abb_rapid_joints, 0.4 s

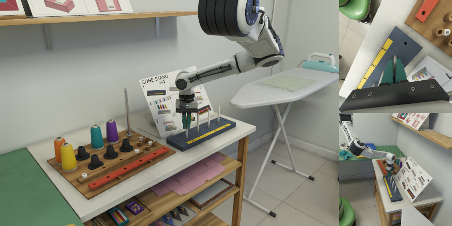R joints 105 71 -119 104 62 -69 78, 583 -388 884, 0 -1 -100, 93 37 0, 9. Torso joints 583. Base. Camera 176 641 1396, 40 -84 -38, -91 -42 -2
MoveAbsJ [105.4,70.6,-119.1,104.5,61.7,-68.9,77.7], vmax, fine, tool0;
g_MoveTo 8.8;
Set_torso [582.9];
Set_base [0.0,0.0,0.0];

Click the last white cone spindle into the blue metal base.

MoveAbsJ [105.3,70.5,-119.0,104.3,61.8,-68.9,77.6], vmax, fine, tool0;
g_MoveTo 25.8;
Set_base [0.1,0.0,0.0];
